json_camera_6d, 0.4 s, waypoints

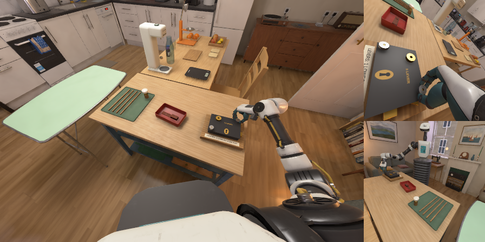R 343 -8 741, 0 61 79, -55 -66 51, 19, tips 14 28 124, 24 62 125, 6 63 125, -10 40 60, -21 39 55. Base. Head -9 50. Camera 1424, 0 -61 -80
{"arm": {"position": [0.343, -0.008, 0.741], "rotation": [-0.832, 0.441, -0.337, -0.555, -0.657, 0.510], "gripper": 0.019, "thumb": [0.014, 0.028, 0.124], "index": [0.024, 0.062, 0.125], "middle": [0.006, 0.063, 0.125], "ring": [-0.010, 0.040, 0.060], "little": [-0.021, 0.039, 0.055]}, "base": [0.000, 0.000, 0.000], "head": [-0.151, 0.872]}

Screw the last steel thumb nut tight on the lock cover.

{"arm": {"position": [0.342, -0.008, 0.742], "rotation": [-0.973, -0.186, 0.138, 0.231, -0.770, 0.595], "gripper": 0.004, "thumb": [0.017, 0.041, 0.121], "index": [0.023, 0.056, 0.123], "middle": [0.005, 0.055, 0.123], "ring": [-0.010, 0.040, 0.058], "little": [-0.021, 0.040, 0.052]}, "base": [0.000, 0.000, 0.000], "head": [-0.152, 0.872]}
